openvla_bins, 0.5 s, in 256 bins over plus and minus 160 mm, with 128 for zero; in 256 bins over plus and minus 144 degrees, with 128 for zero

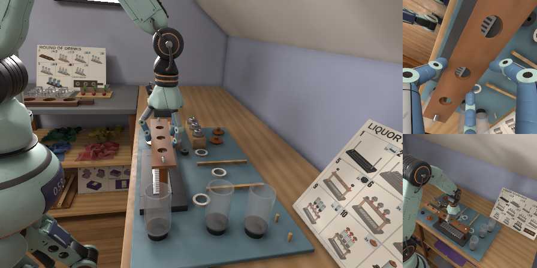R -102 7 687, -8 91 40, 98 -1 20, 70, tips 0 -46 147, 36 21 146, -35 21 146. Base. Camera 449, 7 -91 -41

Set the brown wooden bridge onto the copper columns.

128 116 125 128 128 128 168 128 112 129 139 138 129 116 139 129 128 128 128
